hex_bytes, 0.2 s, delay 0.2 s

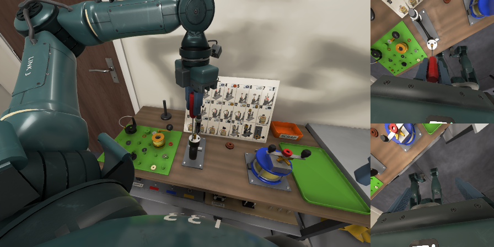R 296 165 52, 0 100 0, 80 0 -60, 110. L 24 202 311, 1 100 0, 56 -1 -83, 23. Base. Head 37 40. Camera 482, 0 64 77, 100 0 0

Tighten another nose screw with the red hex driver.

8008008008008008000007F780280180480FCC6FF2800800800800800
